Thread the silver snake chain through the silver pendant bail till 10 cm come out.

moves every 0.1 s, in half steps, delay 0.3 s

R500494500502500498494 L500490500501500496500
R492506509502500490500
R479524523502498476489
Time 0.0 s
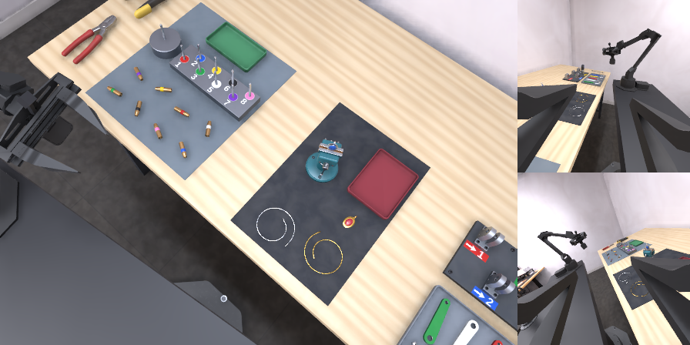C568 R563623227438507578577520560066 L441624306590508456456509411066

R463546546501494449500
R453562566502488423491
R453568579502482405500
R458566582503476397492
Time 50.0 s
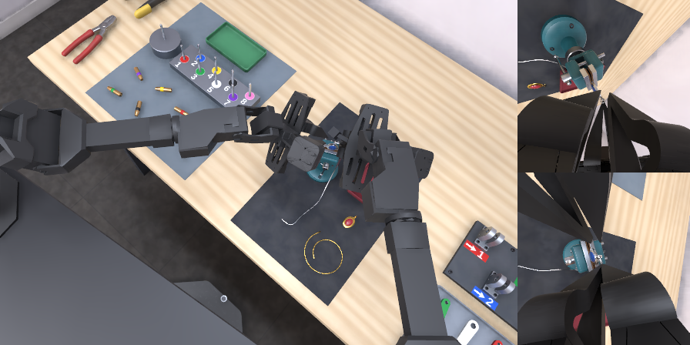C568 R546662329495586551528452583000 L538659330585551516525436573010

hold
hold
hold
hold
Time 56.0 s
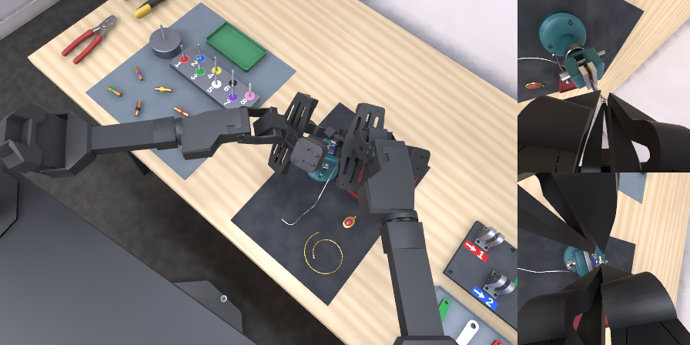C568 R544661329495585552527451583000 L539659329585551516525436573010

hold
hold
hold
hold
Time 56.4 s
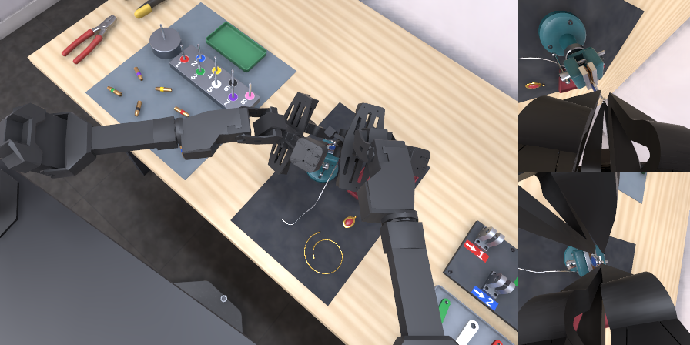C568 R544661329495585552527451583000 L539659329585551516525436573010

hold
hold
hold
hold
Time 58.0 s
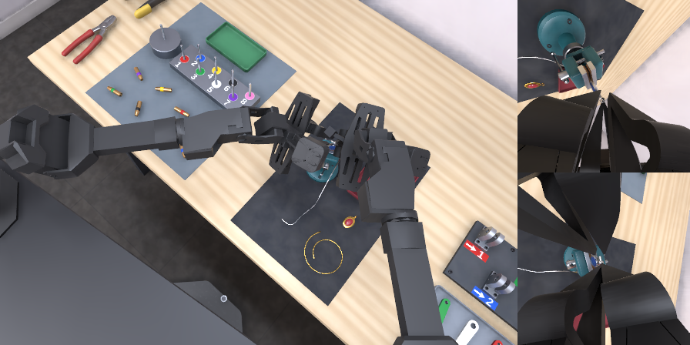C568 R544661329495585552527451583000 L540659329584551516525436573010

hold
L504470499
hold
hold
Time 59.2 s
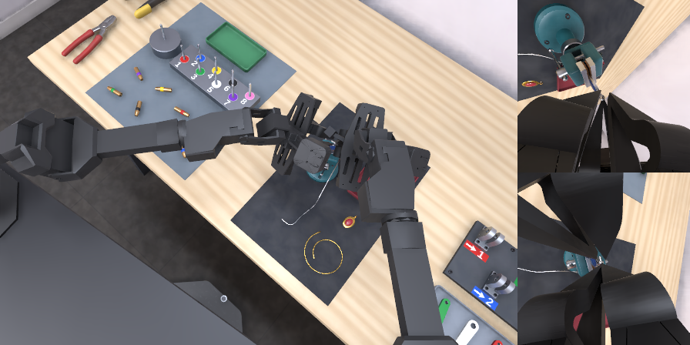C568 R544661329495585552527451583000 L541658329585550516524436573010

hold
hold
hold
hold
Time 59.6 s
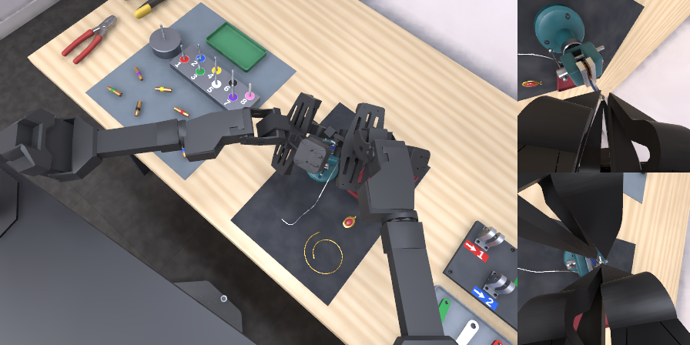C568 R544661329495585552527451583000 L541658329585550516524436573010

hold
hold
hold
hold
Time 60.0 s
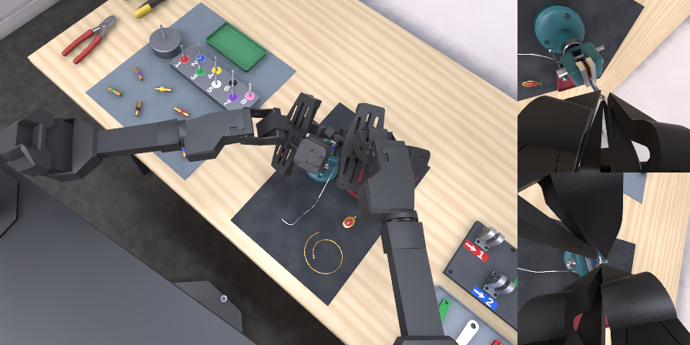C568 R544661329495585552527451583000 L541658329585550516524436573010

hold
hold
hold
hold
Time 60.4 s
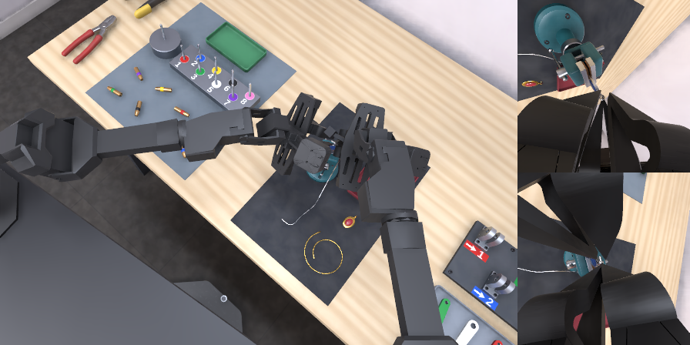C568 R544661329495585552527451583000 L541658329585550516524436573010

hold
hold
hold
hold
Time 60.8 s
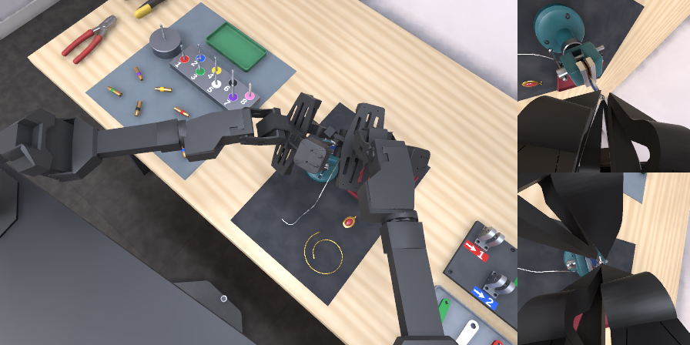C568 R544661329495585552527451583000 L541658329585550516524436573010

hold
hold
hold
hold
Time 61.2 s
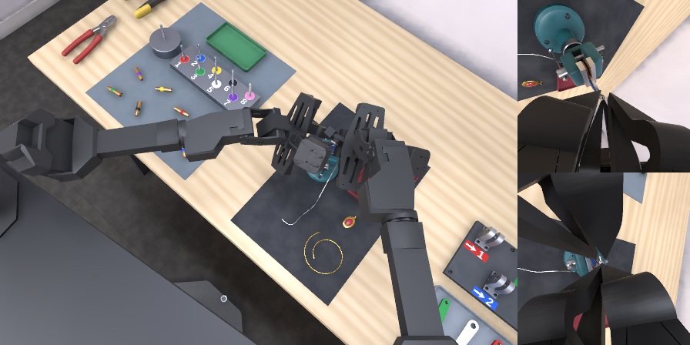C568 R544661329495585552527451583000 L541658329585550516524436573010

hold
hold
hold
hold
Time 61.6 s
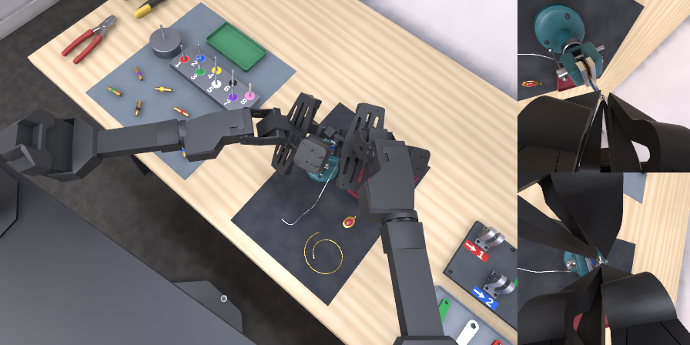C568 R544661329495585552527451583000 L541658329585550516524436573010

hold
hold
hold
hold
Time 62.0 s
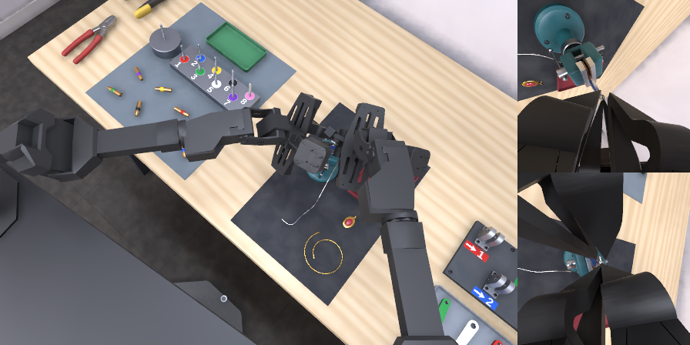C568 R544661329495585552527451583000 L541658329585550516524436573010

hold
hold
hold
hold
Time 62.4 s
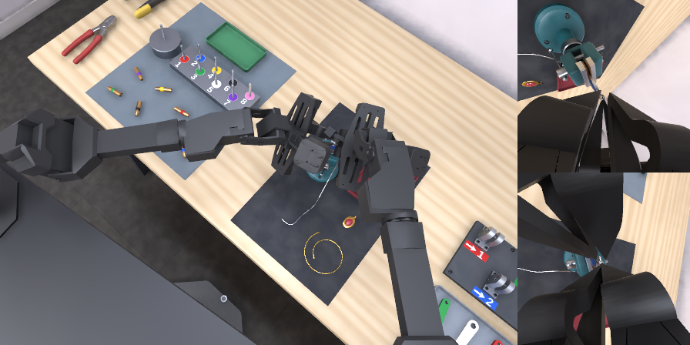C568 R544661329495585552527451583000 L541658329585550516524436573010

hold
hold
hold
hold
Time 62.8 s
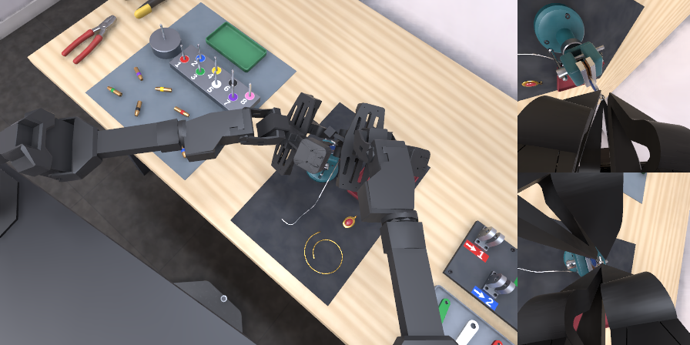C568 R544661329495585552527451583000 L541658329585550516524436573010

hold
hold
hold
hold
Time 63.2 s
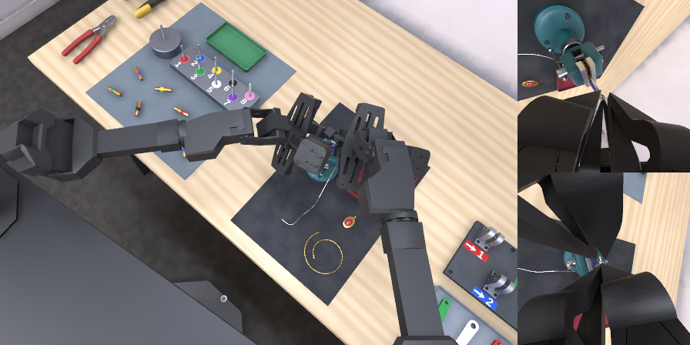C568 R544661329495585552527451583000 L541658329585550516524436573010

hold
hold
hold
hold
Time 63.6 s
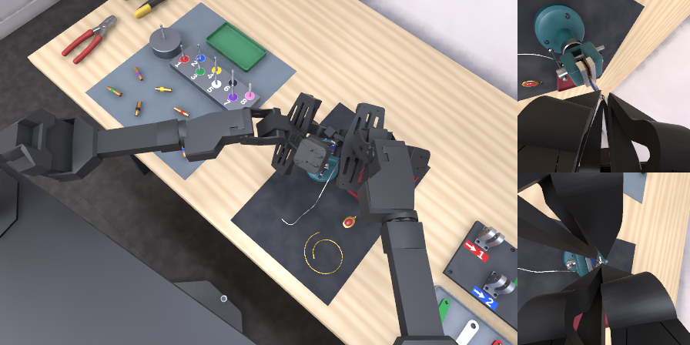C568 R544661329495585552527451583000 L541658329585550516524436573010

hold
hold
hold
hold
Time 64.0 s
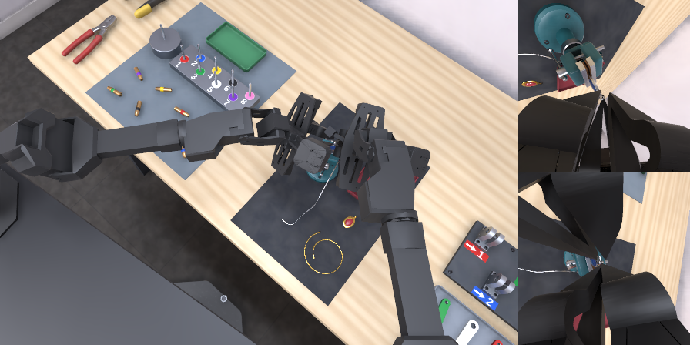C568 R544661329495585552527451583000 L541658329585550516524436573010

L504470499499500494497
hold
L504470499499500494497
hold
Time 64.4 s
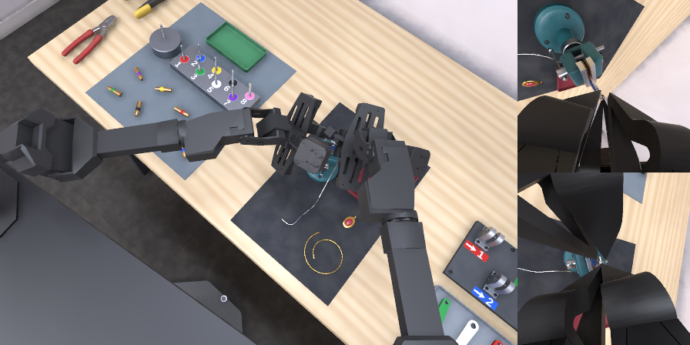C568 R544661329495585552527451583000 L541658329585550516524436573009

hold
hold
hold
L502470500501500494508
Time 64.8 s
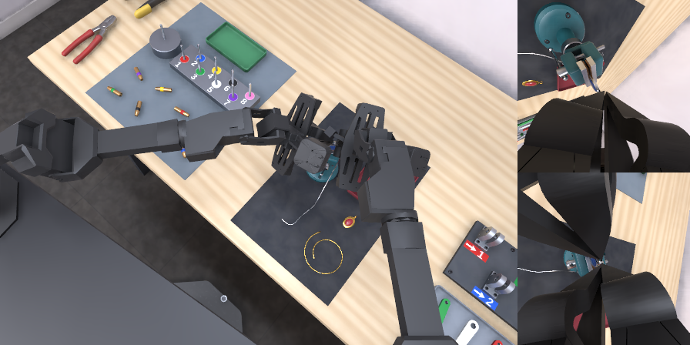C568 R544661329495585552527451583000 L541658329585550516524436573001

hold
hold
L502470500
R495476507506500501510
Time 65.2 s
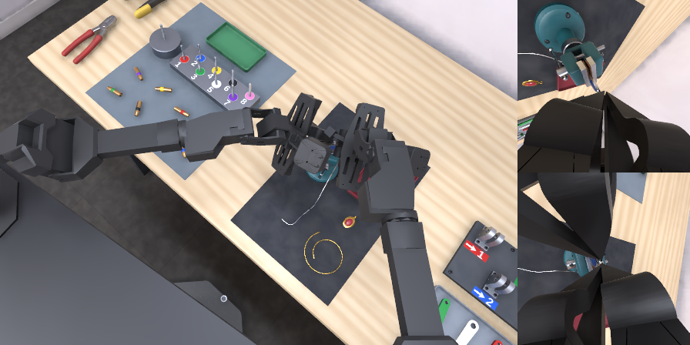C568 R544661329495585552527451583000 L541658329585550516524436573002

hold
R496474509508500501500
hold
hold
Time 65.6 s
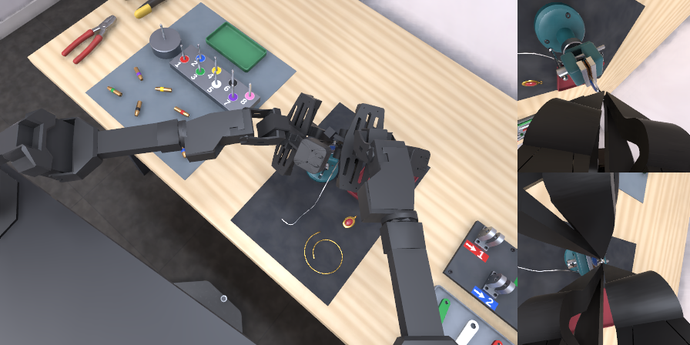C568 R544661329495586551527451583009 L541658329585550516524436573002

L502464502
L501456504501498492500
L501452506
L500446508
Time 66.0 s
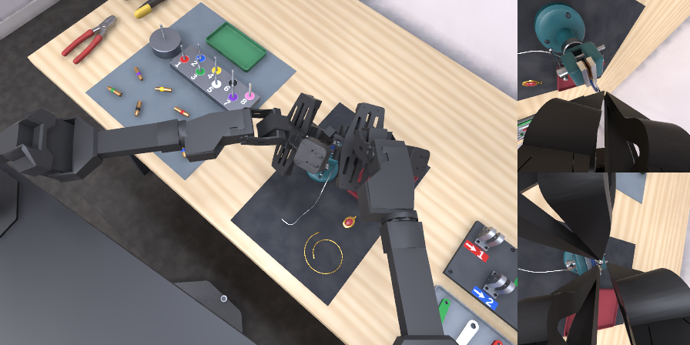C568 R544661329495585552527451583010 L541658329585550516524436573002

L499444508
L497442507
L496440509
L492438511
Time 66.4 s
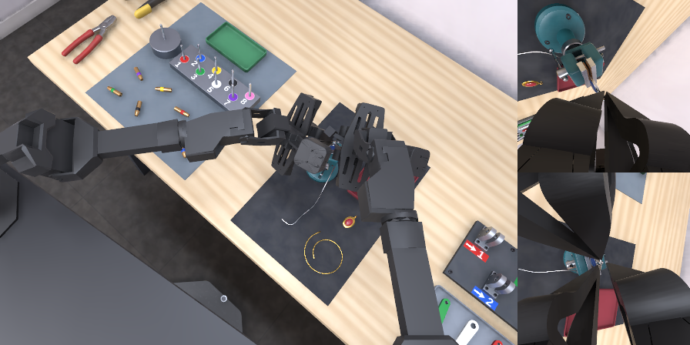C568 R544661329495585552527451583010 L541658329585551516524436573002

L492432509502500488490
L493428507
hold
hold
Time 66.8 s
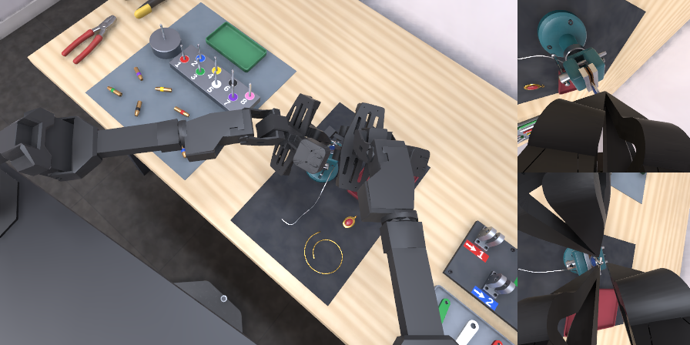C568 R544661329495585552527451583010 L540660329584552516525437573000

L498428502
hold
hold
R499472504 L502460500501500492500
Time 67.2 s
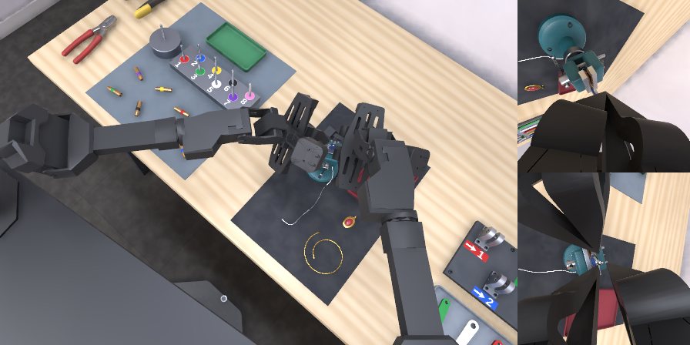C568 R544661329495585552527451583010 L539660330584551516525436573000

hold
hold
L502460500
hold
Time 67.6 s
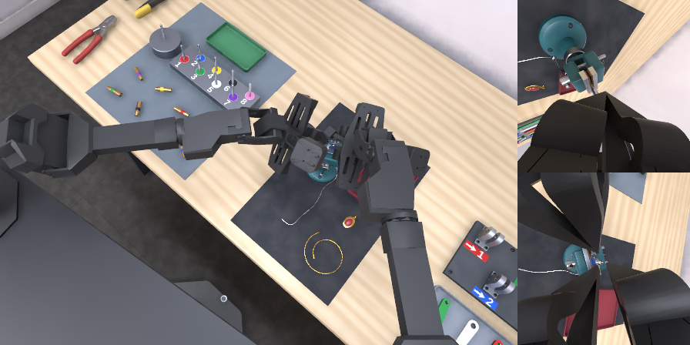C568 R544661329495585552527451583010 L539660330584551516525436573000

hold
hold
R504448501508500500500 L489424502501500492510
R511428496510500500500 L471394503501498494522
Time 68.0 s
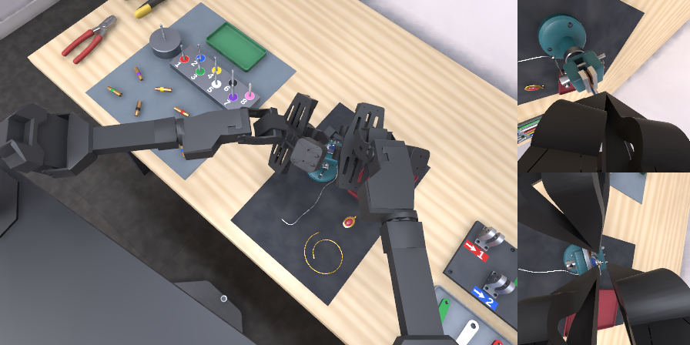C568 R544661329495585552527451583010 L539660330584551516524436573000

R522418492 L441376501500498498500
R536412484 L414370500500498502507
R541422467 L395396497499498506500
R537442446 L389422494499498508500
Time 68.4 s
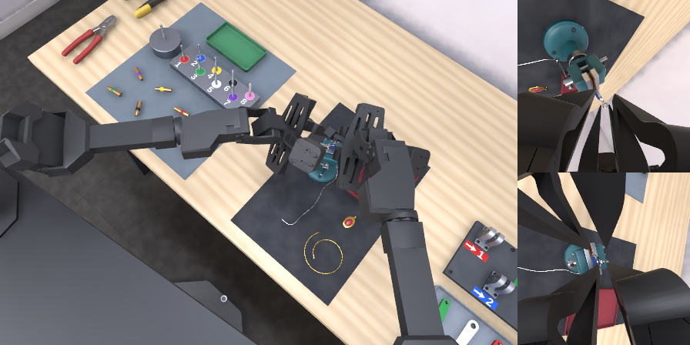C568 R544661329495586551526452583010 L537659330583553516526437573022

R523458423504508503500 L396442489499498508500
R505468407493512503504 L411446485499500506500
R486478400483518505500 L435450488
R474490400475522505500 L457450492500500498500
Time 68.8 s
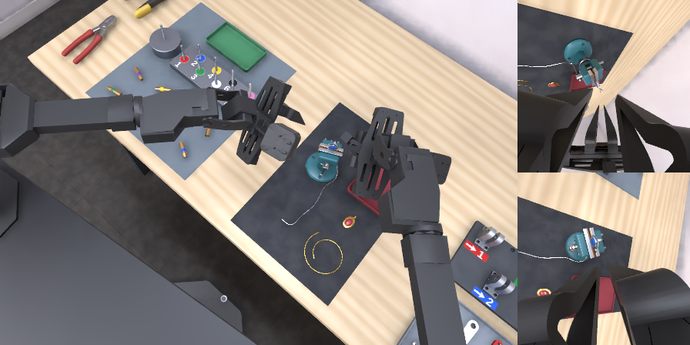C568 R550656323495585552527451583010 L522650329578560516530440574029

R453510412468526506500 L474452495
R438526427462528505500
R424530441463530503500
R416532450462530499500
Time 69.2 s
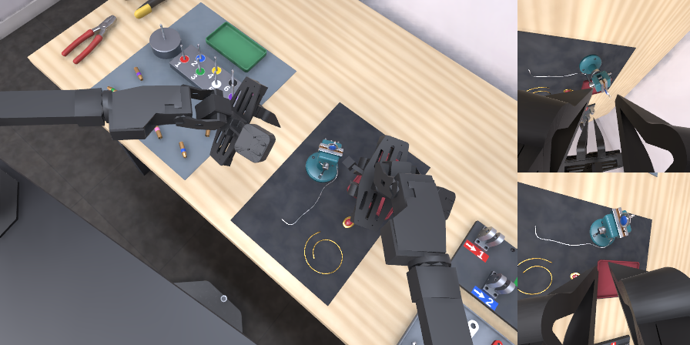C568 R548658307497591541539463585014 L512650327575565516534443575029

R411534465464528497497
R413530476468526498496
R417540485476520500500
R428548493486514499500
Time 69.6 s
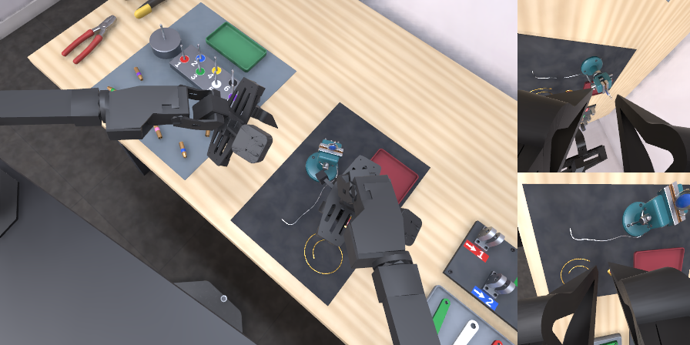C568 R536666297501598519555484582013 L511650327574565516534443575029

R450556497492508500500
R469554500
R489542504500502500500
R499532504
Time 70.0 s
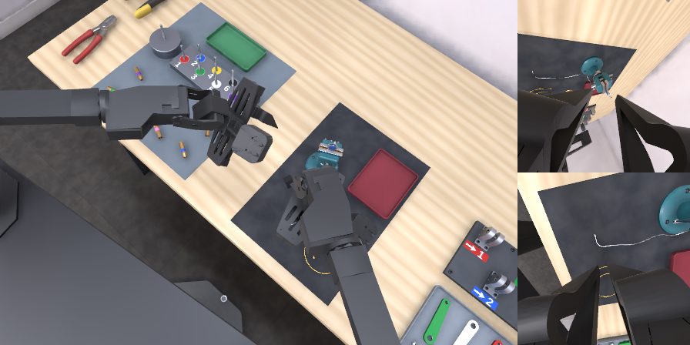C568 R524675293503600503564496576010 L511650327574565516534443575029

R500516502
hold
R500498502
hold
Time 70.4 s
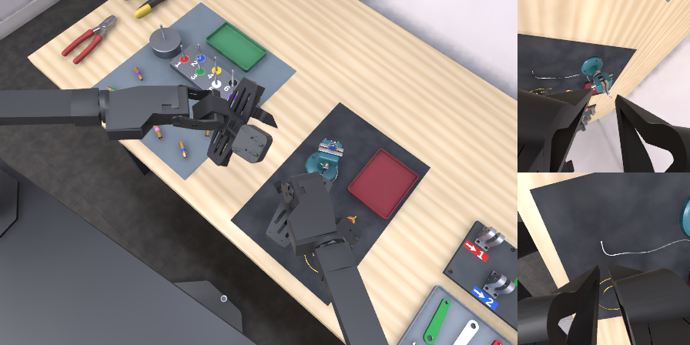C568 R521682293503600501565497576010 L511650327574565516534443575029

R500498502502498500500
R499506504502494498500
R501518504502488498500
R499528504505484497500
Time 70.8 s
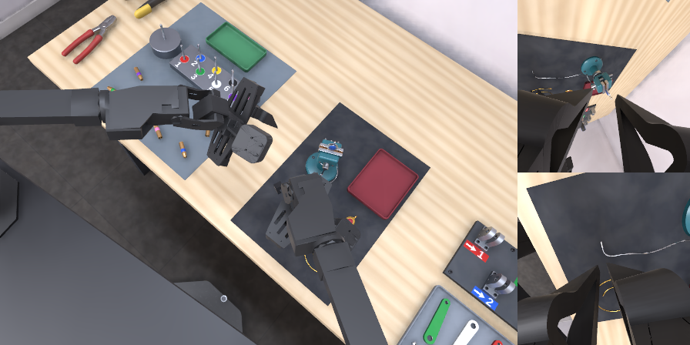C568 R521683293503600502565497576010 L511650327574565516534443575029

R497534504505484497500
R495530505
R493524507
R494512511504498501500
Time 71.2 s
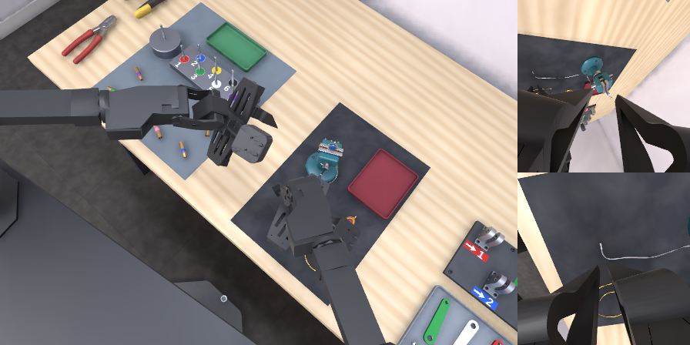C568 R522687294504600502561496579010 L511650327574565516534443575029

R495502515
R495494515506500501500
hold
hold
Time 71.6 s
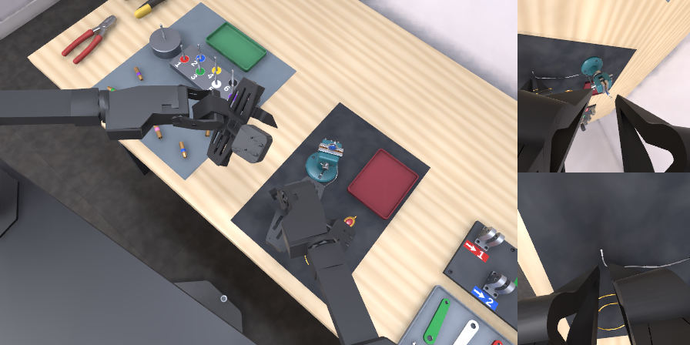C568 R521692294505600503558495581010 L511650327574565516534443575029

hold
hold
hold
hold
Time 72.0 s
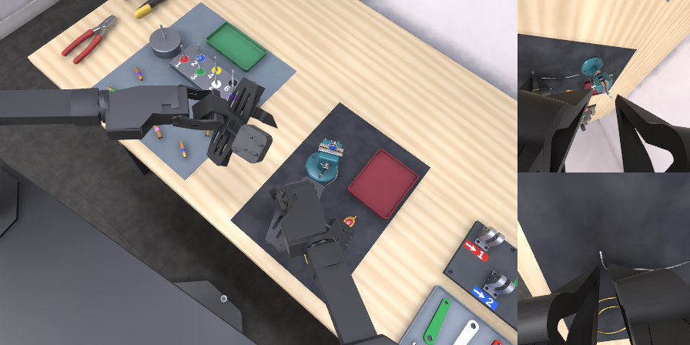C568 R521692295505600503558495581010 L511650327574565516534443575029

hold
hold
R495486513
R495488513504498499500
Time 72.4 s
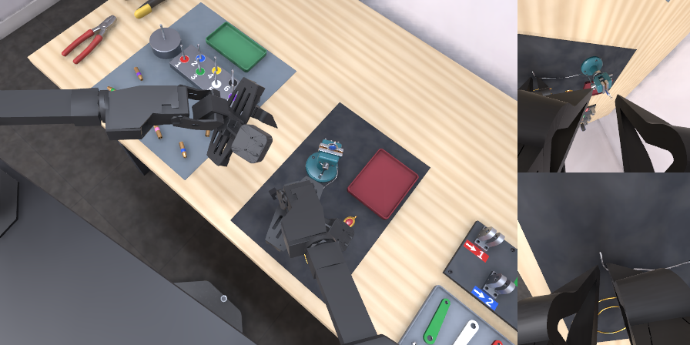C568 R521692295505600503558495581010 L511650327574565516534443575029

R495488515
hold
R494488511
R494490511502500500500
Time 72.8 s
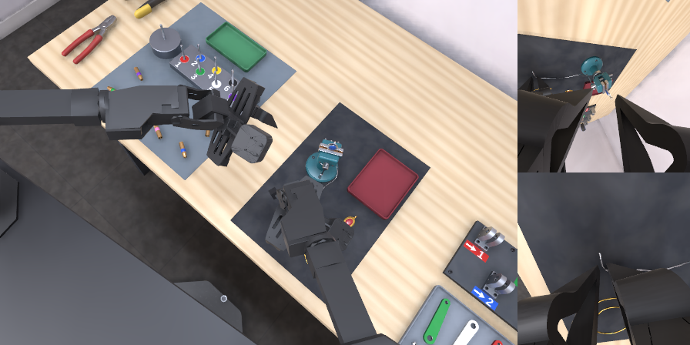C568 R521693295505600504558494581010 L511650327574565516534443575029

R494492509
R496492509
hold
hold
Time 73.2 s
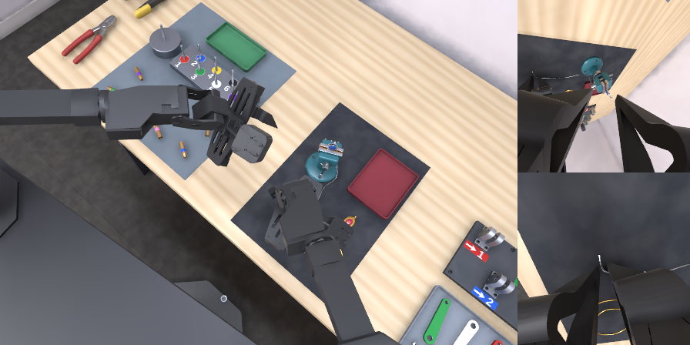C568 R521693295506600503558494581010 L511650327574565516534443575029

hold
R496488509504500501500
R496488509504500501497
hold
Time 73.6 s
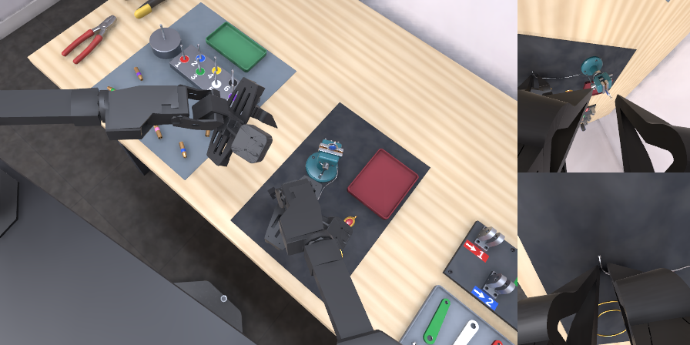C568 R521694295506600502558495581010 L511650327574565516534443575029

R496488509
R496488509504500501497
hold
hold
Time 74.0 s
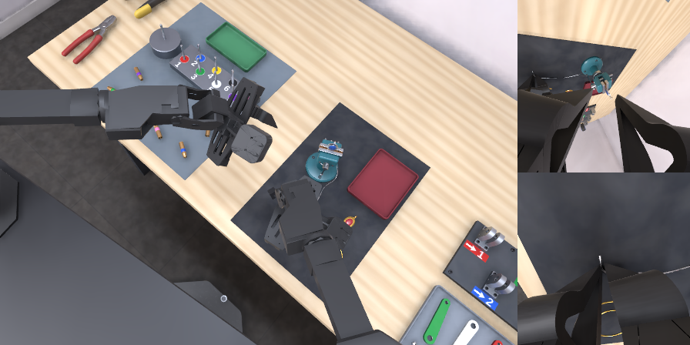C568 R521694295506600502558495581004 L511650327574565516534443575029

hold
hold
hold
hold
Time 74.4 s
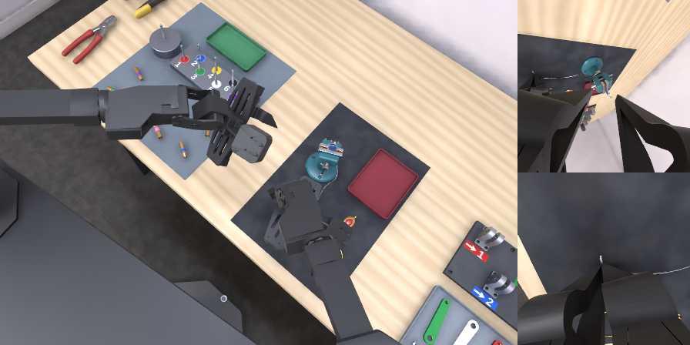C568 R521694295506600502558495581000 L511650327574565516534443575029

R497470504
R496450497506500501500
R500428490
R501406484
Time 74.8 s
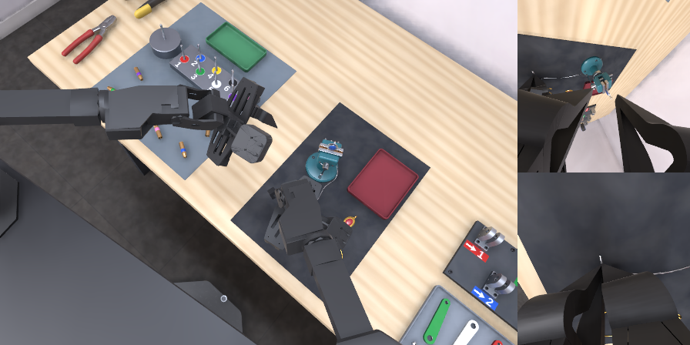C568 R521694295506600502558495581000 L510650327574565516534443575029

R503398482
R503406482
R501428486
R499448494
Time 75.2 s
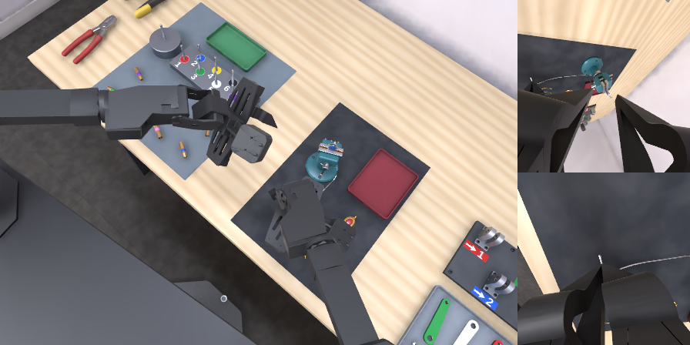C568 R521688293506600502558495581000 L510650327574565516534443575029

hold
R498466502
hold
hold
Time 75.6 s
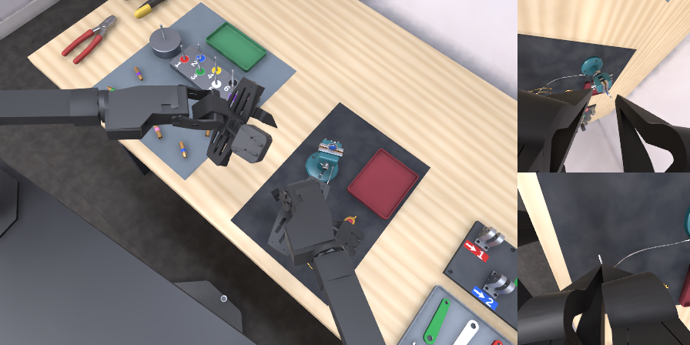C568 R522682290506600502558495581000 L510650327574565516534443575029

hold
hold
hold
hold
